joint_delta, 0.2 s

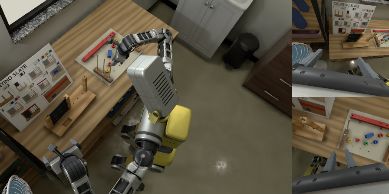R joints 68 80 -41 134 -86 99 42, 345 -294 1035, 31 5 -95, 17 -98 0, 29. L joints 80 74 -30 113 -75 97 7, 397 302 1186, 52 -37 -77, -58 -81 0, 110. Torso joints 377. Base. Camera 177 506 2232, -5 -47 -88, -95 -25 18

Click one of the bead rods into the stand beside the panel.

R491501494501489490499500 B500500500
